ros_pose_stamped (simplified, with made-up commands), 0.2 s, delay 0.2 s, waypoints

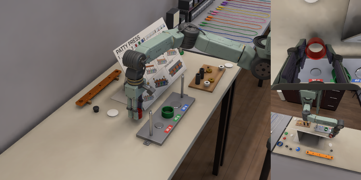R 628 430 913, 0 0 -100, -1 -100 0, 44. Base. Camera 51 1339 1756, 44 -70 -56, -86 -51 -4
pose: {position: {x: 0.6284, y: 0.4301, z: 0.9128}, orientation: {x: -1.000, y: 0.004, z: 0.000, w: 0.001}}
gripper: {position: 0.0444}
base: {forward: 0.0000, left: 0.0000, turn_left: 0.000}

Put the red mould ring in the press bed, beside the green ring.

pose: {position: {x: 0.5478, y: 0.4285, z: 0.9428}, orientation: {x: -1.000, y: 0.000, z: 0.000, w: 0.000}}
gripper: {position: 0.0415}
base: {forward: -0.0005, left: 0.0000, turn_left: 0.000}
